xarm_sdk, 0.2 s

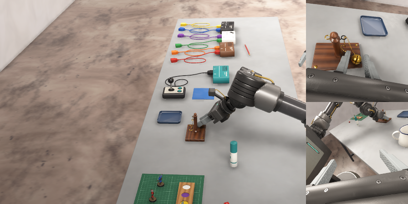R 489 -87 168, -26 90 -34, 96 24 -12, 110. L 624 436 35, 67 39 -63, 50 -87 0, 34. Camera -753 1626 1022, 74 -51 -44, -60 -80 -7
right.set_servo_cartesian([488.8, -86.7, 167.5, -161.2, -68.6, 86.2])
right.set_gripper_position(850)
left.set_servo_cartesian([623.8, 436.1, 34.6, -180.0, -50.9, 30.1])
left.set_gripper_position(259)

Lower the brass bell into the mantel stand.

right.set_servo_cartesian([488.3, -87.0, 167.8, -161.3, -68.6, 86.3])
left.set_servo_cartesian([615.6, 430.9, 60.4, -180.0, -50.9, 30.1])
